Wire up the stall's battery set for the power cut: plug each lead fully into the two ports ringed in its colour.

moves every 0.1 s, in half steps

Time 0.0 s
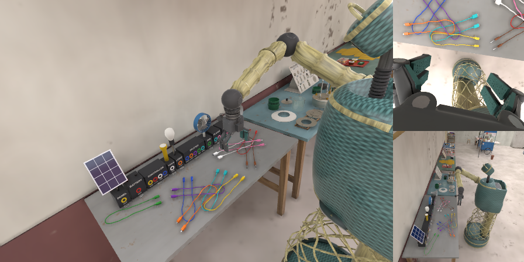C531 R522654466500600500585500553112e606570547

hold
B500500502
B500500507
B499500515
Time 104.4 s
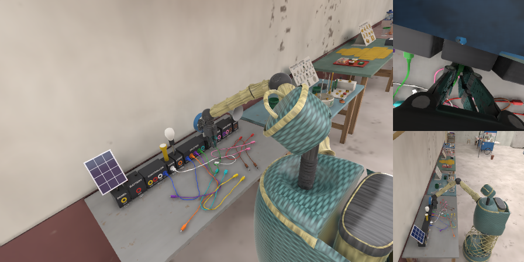C531 R497728575501600499576500564012e595616535

R499498499
R496498499
hold
R496498501
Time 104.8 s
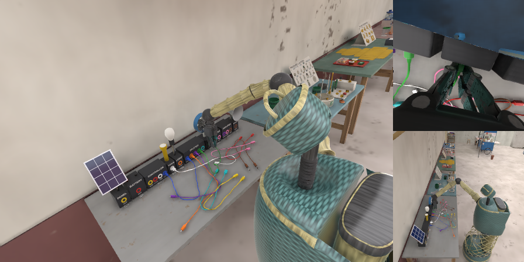C531 R497728575500600499577500564012e596616535

hold
R494498500
hold
hold
R499500499500500500500
hold
hold
hold
R499500499
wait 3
R499500499500500500512
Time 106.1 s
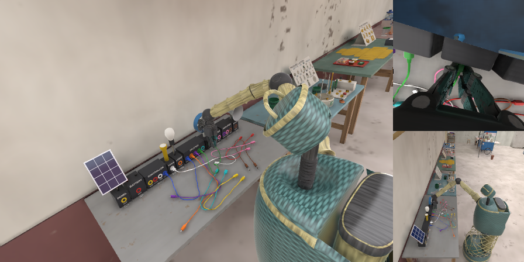C531 R497728575501600499577500564012e596615535

hold
hold
hold
R501494499500500500506
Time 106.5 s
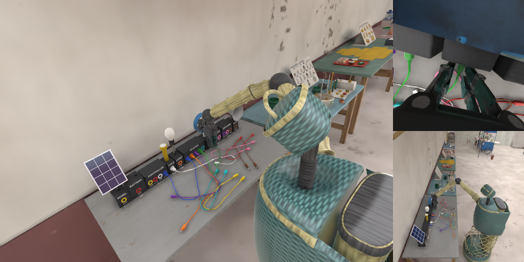C531 R496728575501600499577500564024e596616535

R506476494501498501500
R514462491501500501500
R537458497500510500500
R562468508500524500500e559482491
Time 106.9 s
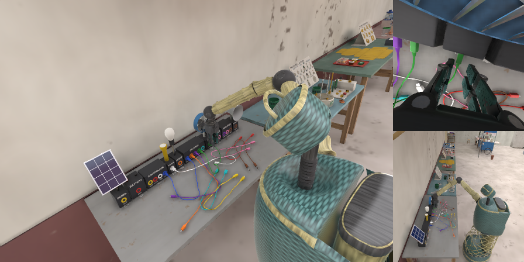C531 R501721574500600500578500562030e601611534

R589482524500542500500e576488491
R609494535500558500500e582488488
R612498538500570500500e579488485
R609498535499576499500e573490483
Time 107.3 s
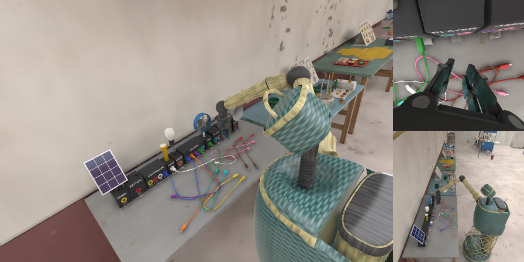C531 R523719581499600500597501525030e619608531

R603498535500576497500e565492483
R602500536501574499500
R606502535501574499500
R609504535499572499500e559496480
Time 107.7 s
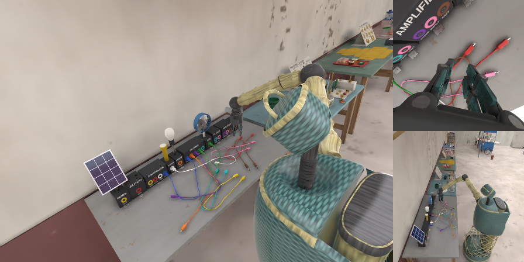C531 R543719588499600500597501475030e634607527

R608512536499566499500e559506483
R602520536501556499500e552512487
R575522526501534499500
R547516515500516497500
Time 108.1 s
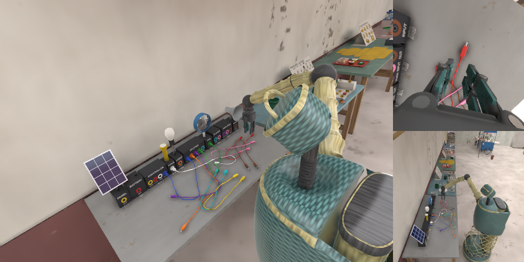C531 R567723597499600500574501433030e646609524

R520506506500506497500
hold
R497498497
hold
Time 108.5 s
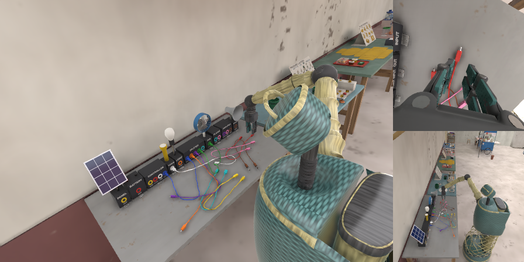C531 R570724597500600500572500431030e646609524

R499504501
R497516506
R494528509
R496534507e492520514
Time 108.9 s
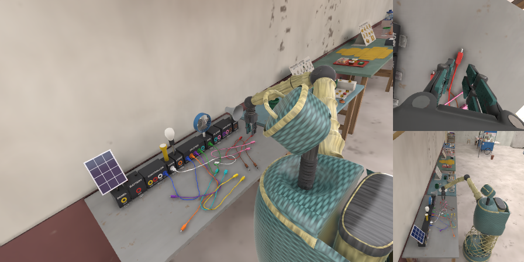C531 R570728599500600500572500431030e644611525

R499538504
R499534501501498501500
R497526500
R499512499
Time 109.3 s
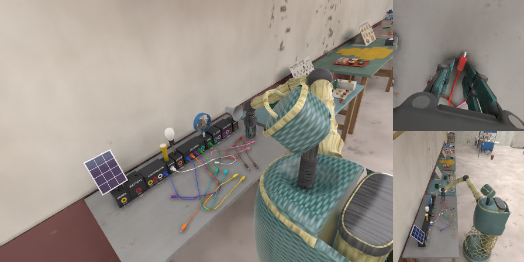C531 R569735600500600500573500432030e643614528

R500502497
R500498497500500500470
hold
hold
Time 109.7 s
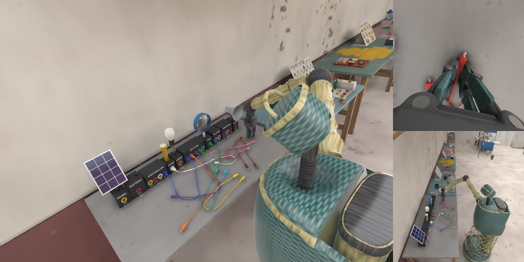C531 R569736599500600500573500432012e643614528

hold
hold
R499492499
R499480499
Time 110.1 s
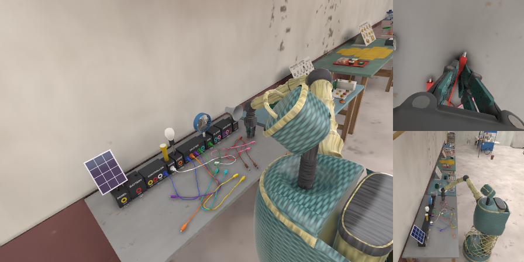C531 R569735599500600500573500432012e643614528

R499468499
R499458499e511488489
R500466500e511492491
R501484499
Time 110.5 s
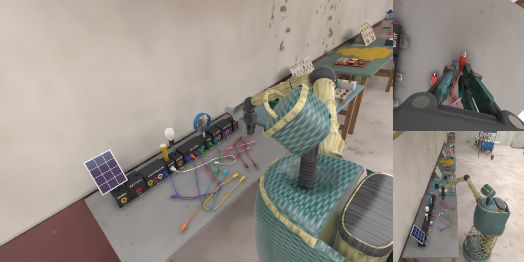C531 R569728599500600500573500432012e645612526

hold
hold
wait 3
R499498499
R499496499
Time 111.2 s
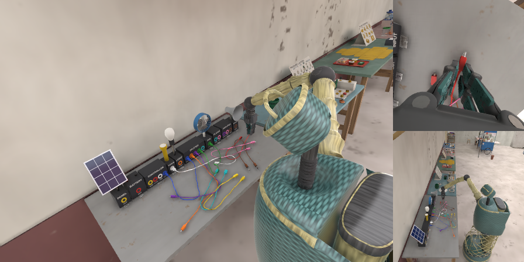C531 R569728599500600500573500432012e645611526

hold
R499498499
hold
R499496499
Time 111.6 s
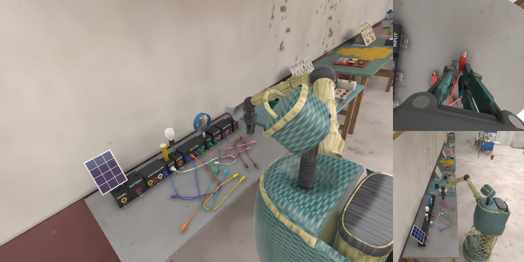C531 R569728599500600500573500432012e645611526

R493482496
R483464492
R473440487e496472487
R466420483500498500500e496468484
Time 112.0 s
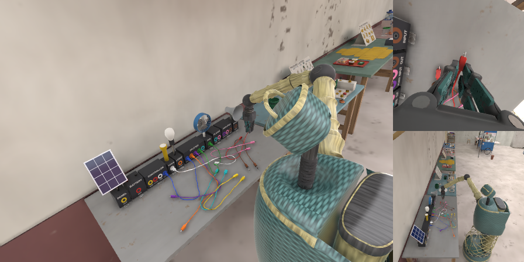C531 R566720598500600500573500432012e644607524

R457402478499482499500e493464482
R452392475497462497500e489466483
R450384476497446497500e487468485
R452382478497436497500e487470487
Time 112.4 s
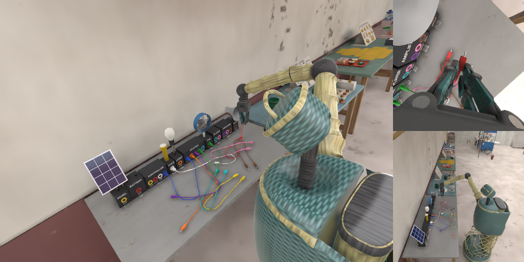C531 R556697593501600499588499452012e642600520

R457382480497430494500e486474489
R462386482497428494500e484476490
R466392483497426494500e484478490
R470396487499424496500e484480490
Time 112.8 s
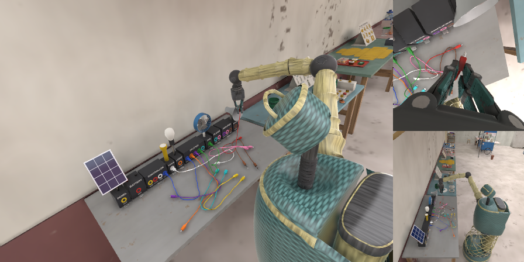C531 R548672589505600500600495505012e639594517

R474400489500424494500e487482490
R477402489500426494500e489482492
R480402489500426494500e490482490
R483404492503426494500e490482490
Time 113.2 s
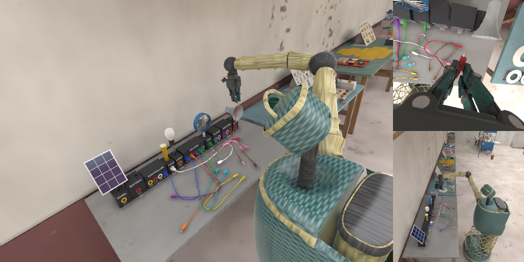C531 R543650587508600504581492559012e637590515

R483402492504424496500e491482489
R484398493503424497500e491484489
R484396493503426497500e493486490
R486394494504424496500e491484492
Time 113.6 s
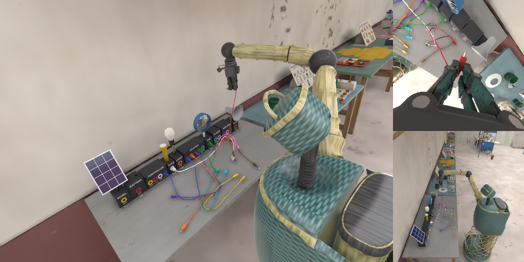C531 R539628586506599511535488593012e635587513

R489390494504424496500e490482490
R487384493504426499500e486482489
R487380493504430499500e479480487
R487374493504434499500e469476486
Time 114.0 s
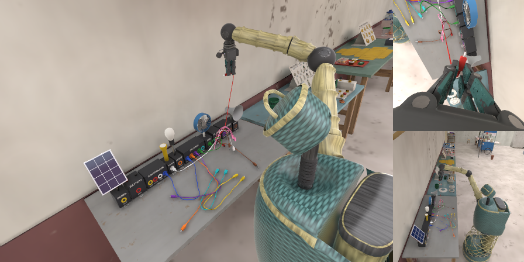C531 R537603585499599516480485597012e632583511

R487374493504442499500e460472486
R487380493503454500500e452470483
R489394494503474500500e446468483
R490414496e448472482
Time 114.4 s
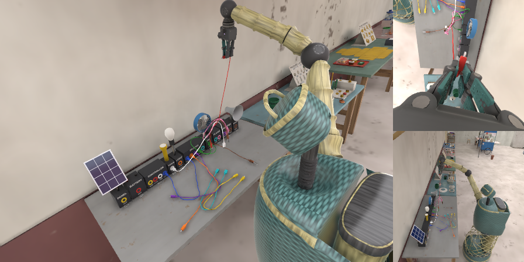C531 R535576583493598516449483584012e621576507

R493440496
R496460496
R500480497500500500500
R500494500
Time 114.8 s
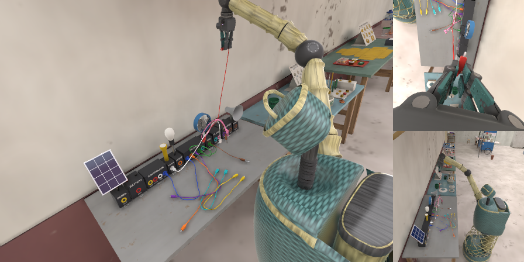C531 R534567583493598517449482584012e615573505

hold
hold
hold
hold
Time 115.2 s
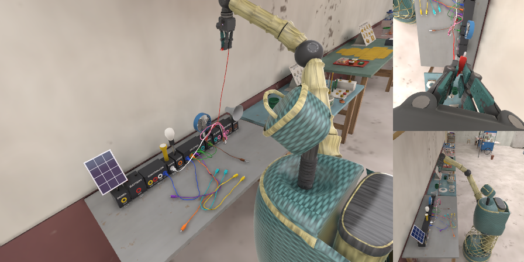C531 R534567583493598516449482584012e615573505

hold
hold
hold
hold
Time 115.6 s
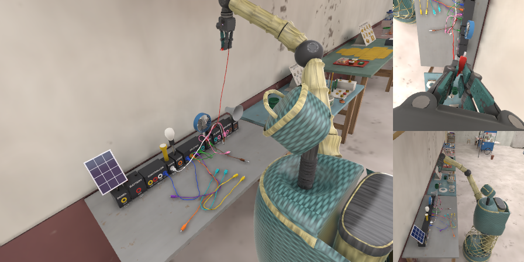C531 R534567583493598516449482584012e615573505

hold
hold
hold
hold
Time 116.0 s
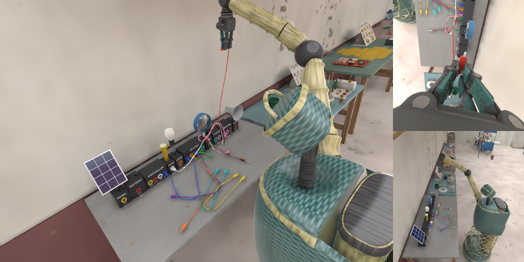C531 R534567583493598516449482584012e615573505

hold
hold
hold
hold
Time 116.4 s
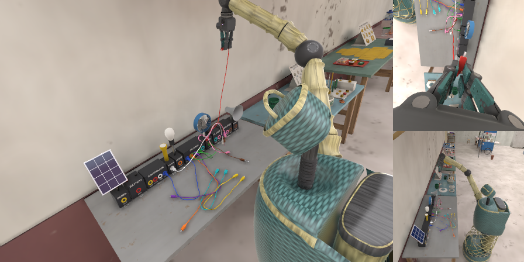C531 R534567583493598516449482584012e615573505

hold
hold
hold
R511500500501500499500
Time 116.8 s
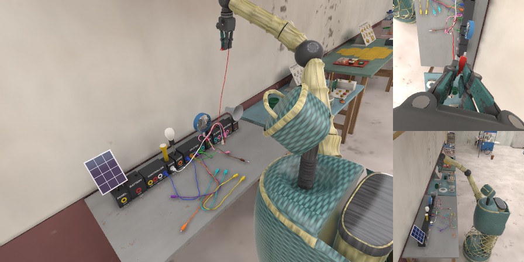C531 R534567583493598516449482584012e615573505

R525502506
R542504511503500500500
R555506515
R568508517503500497500
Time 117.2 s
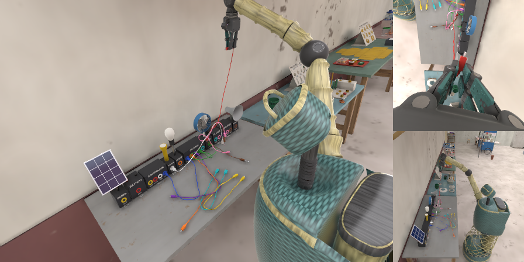C531 R542568586493598518449481584012e622574505

R576508519e554518503
R579508519506502497500e558522504
R581510521506502497500
R582508519504502496500
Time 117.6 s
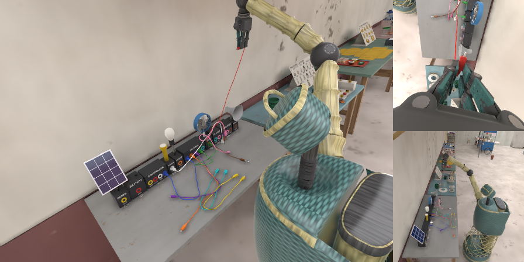C531 R559571590495598521449479583012e634578505

R581508521504502496500
R579508519507500496500
R581510521507500496500e552524498
R581508521506502497500e550526501
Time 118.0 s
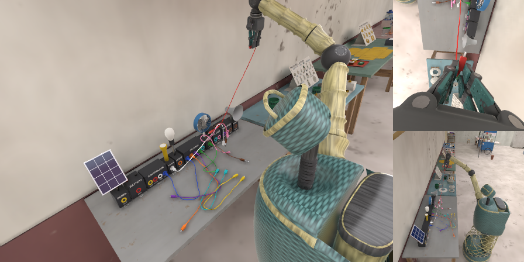C531 R577573595498597526449477583012e646582505

R581508521504502496500e545524497
R579508519504502496500
R575508518504502496500
R565508517
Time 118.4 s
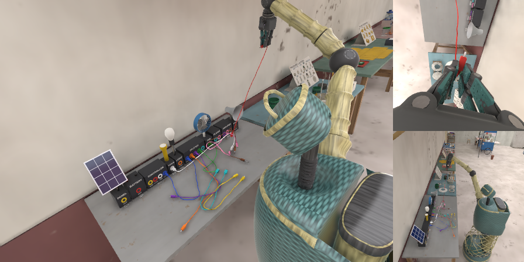C531 R595576600500596529450475583012e655587504

R554508514503500497500
R538504510
R524500504
R511498500
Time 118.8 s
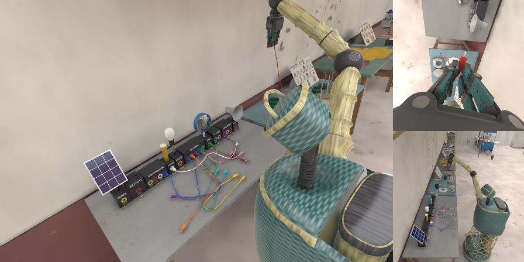C531 R605577603501596530449475582012e660589503

hold
R497498497501502501500
hold
R501500499500500500500
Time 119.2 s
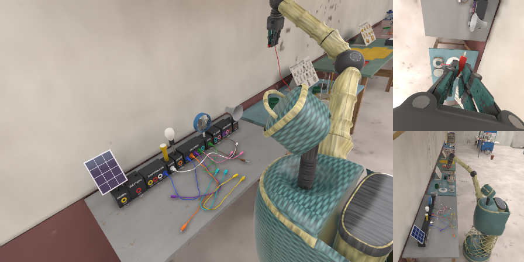C531 R605577603501595530450474583012e660590503

R499498499
hold
hold
hold
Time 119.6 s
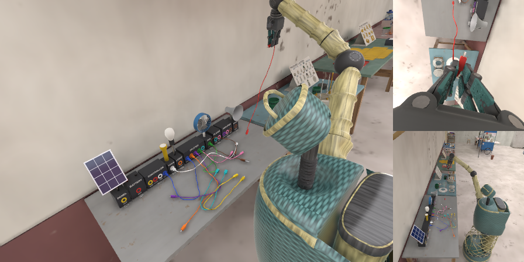C531 R605577603501595530450475583012e660589503

hold
hold
hold
hold
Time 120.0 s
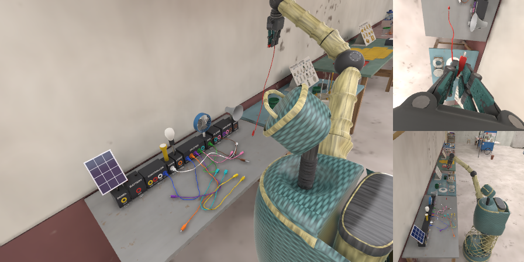C531 R605577603501595530450475583012e660589503

hold
hold
hold
hold
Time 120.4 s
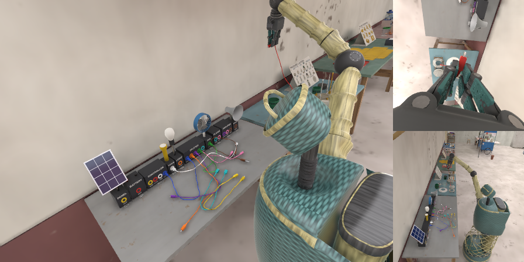C531 R605577603501595530450475583012e660589503

hold
hold
hold
hold
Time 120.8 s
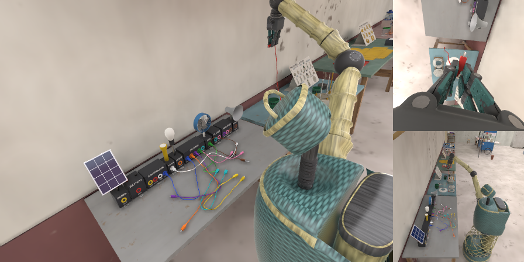C531 R605577603501595530450475583012e660589503

hold
hold
hold
hold
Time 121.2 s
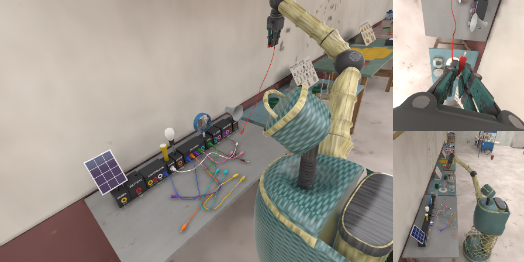C531 R605577603501595530450475583012e660589503

hold
hold
hold
hold
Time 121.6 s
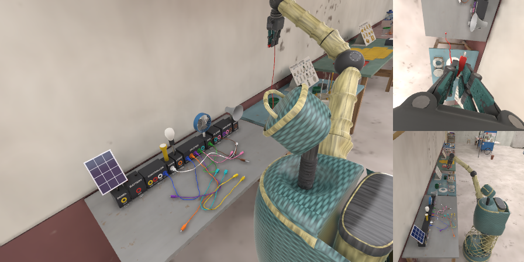C531 R605577603501595530450475583012e660589503

hold
hold
hold
hold
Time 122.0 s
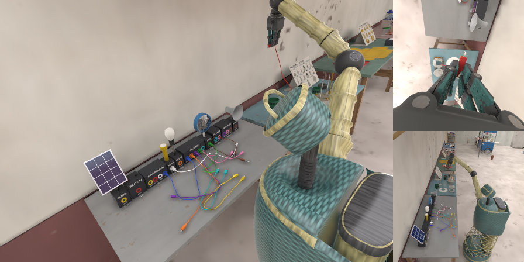C531 R605577603501595530450475583012e660589503

hold
hold
hold
hold
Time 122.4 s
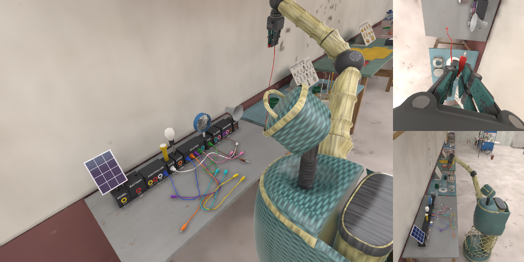C531 R605577603501595530450475583012e660589503

hold
hold
hold
hold
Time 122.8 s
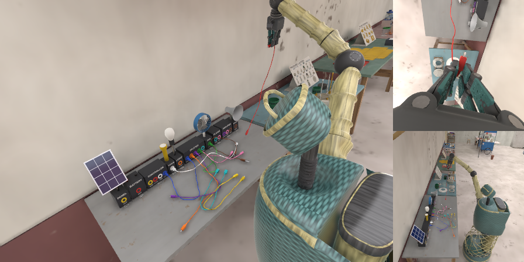C531 R605577603501595530450475583012e660589503

hold
hold
hold
hold
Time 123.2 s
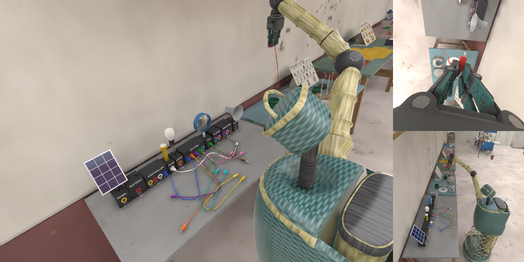C531 R605577603501595530450475583012e660589503

hold
hold
hold
hold
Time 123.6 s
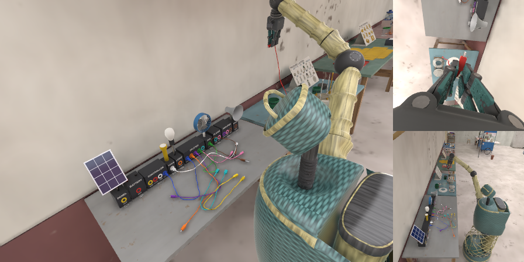C531 R605577603501595530450475583012e660589503

hold
hold
hold
hold
